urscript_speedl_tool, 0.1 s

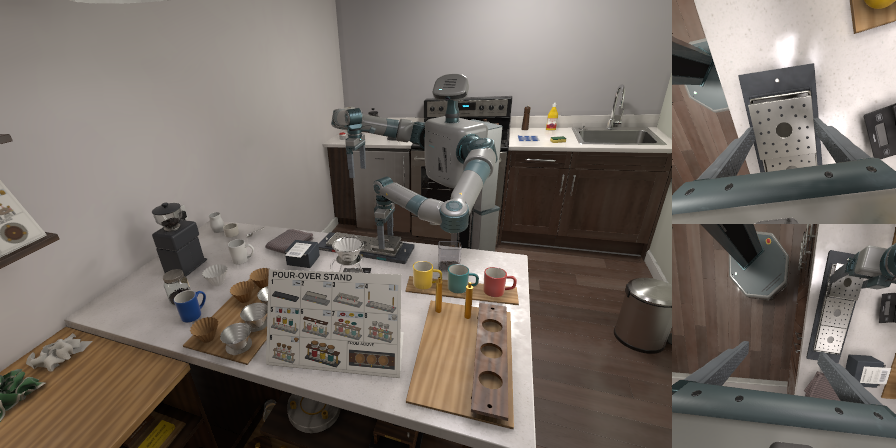R 47 610 1783, 0 100 0, -43 0 -90, 128. L 145 855 1514, 0 100 0, -44 1 -90, 107. Base. Camera 923, -4 45 89, 100 10 0

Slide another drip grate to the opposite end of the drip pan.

speedl(in_tool([0.000, 0.000, 0.000, 0.00, 0.00, 0.00]), a=5) # right
rq_move(0) # right
speedl(in_tool([-0.002, -0.002, 0.043, 0.09, 0.06, 0.01]), a=5) # left
rq_move(61) # left
set_base([0.000, 0.000, 0.00])
